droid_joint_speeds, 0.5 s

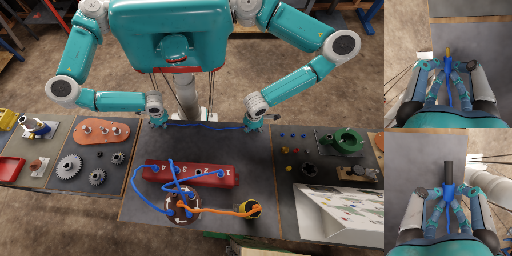R joints 74 29 -94 112 77 -77 -33, 288 -91 861, -12 -12 -99, -67 74 -1, 19, tips 0 -19 123, 22 0 122, 0 13 123, -12 0 123. L joints 53 71 -81 124 68 -79 -71, 311 339 865, -9 15 -98, 75 66 3, 15, tips 0 15 122, 17 0 122, 0 -13 123, -12 0 122. Torso joints 513. Base. Camera 708 143 1628, -45 -9 -89, -5 100 -8

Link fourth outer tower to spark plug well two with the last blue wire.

[0.05, 0.20, 0.24, 0.13, 0.02, 0.15, -0.01, 0.99, 0.000, 0.004, -0.003, -0.003, 0.000, -0.001, 0.000, -0.005, -0.003, 0.003, 0.000, -0.003, 0.15, 0.05, 0.41, 0.13, 0.38, 0.22, 0.47, 1.00, 0.000, 0.003, 0.001, 0.005, 0.000, 0.003, 0.000, -0.005, 0.003, -0.005, 0.000, 0.003, 0.000, 0.000, 0.000, 0.000]
